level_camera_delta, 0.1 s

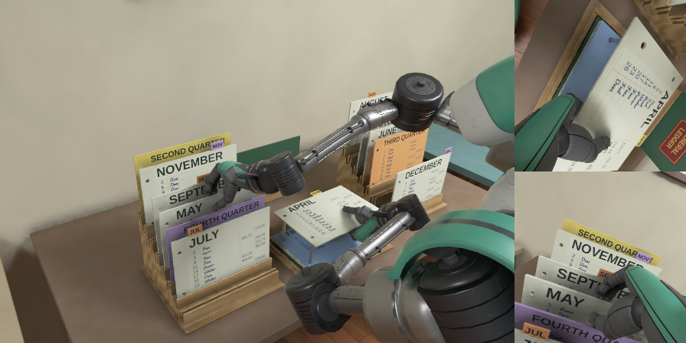R -84 514 801, -45 88 15, -43 -36 83, 13, tips 15 34 124, 24 61 126, 6 61 125, -10 40 66, -21 40 59. L 243 639 950, -35 8 93, 20 -97 15, 0, tips 16 -40 124, 21 -54 126, 4 -51 124, -12 -47 121, -28 -50 110. Base. Camera 738, 1 48 88, 100 -2 0

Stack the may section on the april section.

R500500499500500500499t499500500i499499500m500498500r500500500l500500500 L500500500500500500500t495472486i498523489m500506497r500501499l500500500
